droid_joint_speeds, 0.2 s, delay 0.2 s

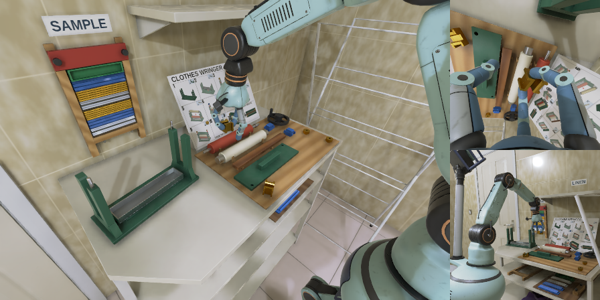R joints -4 18 94 -3 53 17, 521 28 177, 12 -2 -99, 97 -20 12, 50, tips 0 -56 147, 20 6 145, -20 7 145. Torso joints 266. Base. Camera 102 450 524, 57 -56 -60, -68 -73 3

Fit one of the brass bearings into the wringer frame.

[-0.33, 0.24, -0.61, 0.00, 0.35, -0.20, 0.75, 0.000, 0.000, 0.000, 0.000, 0.000, 0.000, 0.000, 0.000, 0.000, 0.000, 0.000, 0.000, 0.00]
